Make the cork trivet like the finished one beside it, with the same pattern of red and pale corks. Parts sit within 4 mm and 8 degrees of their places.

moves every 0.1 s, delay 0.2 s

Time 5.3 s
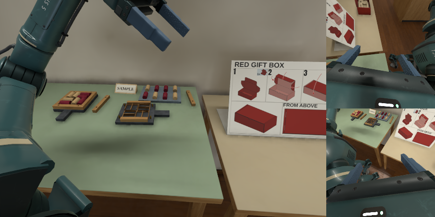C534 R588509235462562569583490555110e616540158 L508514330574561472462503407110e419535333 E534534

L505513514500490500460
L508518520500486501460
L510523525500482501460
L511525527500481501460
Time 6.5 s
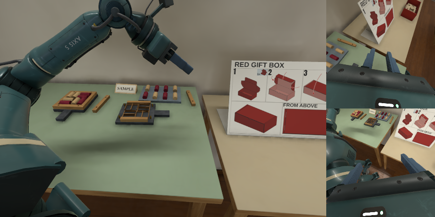C534 R588509235462562569583490555110e616540158 L518538356574564522527502404032e414541330 E534534

L510525528500480500500
L510526528499480500500
L510525528499480500500
L510525528499480501500e520503510
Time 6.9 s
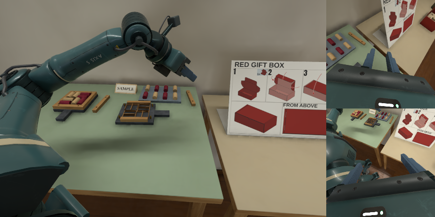C534 R588509235462562569583490555110e616540158 L523551369563565544556501417032e420543334 E534534

L510525528499479501500
L510524528500479500500
L510526528500480500500
L509525528499480500500
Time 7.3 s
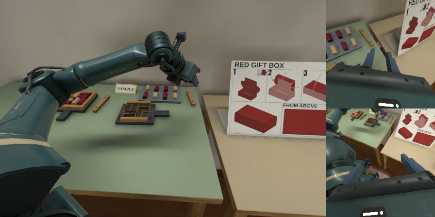C534 R588510235462562569583490555110e616540159 L527560380549566557576501434032e427545337 E534534

L510524528499480500500
L510525528499480500500
L510524528499480500500
L510524528499480500500
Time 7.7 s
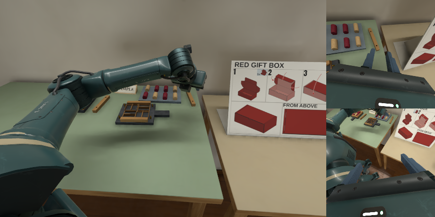C534 R588509235462562569583490555110e616540159 L531570391531567568591501459032e440549341 E534534

L510523528499480500500
L510523529499481500500
L509520526500483500500
L508516522500485500500
